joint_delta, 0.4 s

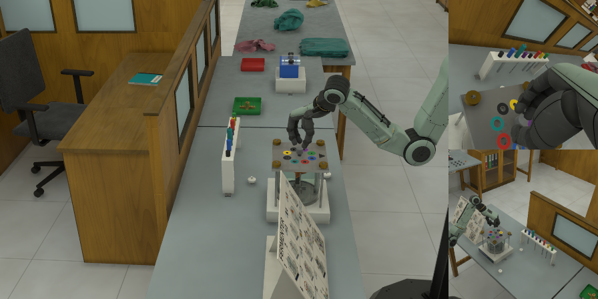R joints 21 13 121 -33 -109 40, 499 -261 287, 0 -1 -100, 18 -98 1, 18, tips 20 40 147, 30 77 149, 8 77 148, -13 48 78. Torso joints 757. Base. Camera 1325 1107 1151, -32 -81 -49, -92 39 -3

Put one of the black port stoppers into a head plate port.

R587580398603601373511t499492502i501503501m500503501r500500502 B500500500
